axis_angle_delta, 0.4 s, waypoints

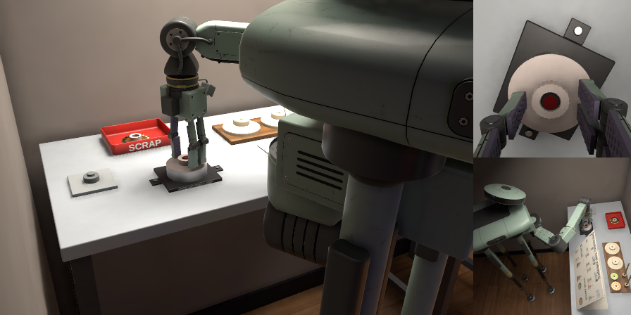R 612 -117 55, 0 0 -100, -100 -3 0, 51. Base. Camera -19 444 446, 59 -68 -43, -75 -66 1

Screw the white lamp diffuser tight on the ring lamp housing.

position: 0.0 0.0 0.9; rotation: 0.50 0.84 -0.22 0.4; gripper: 5.4
base: 0.0 0.0 0.0
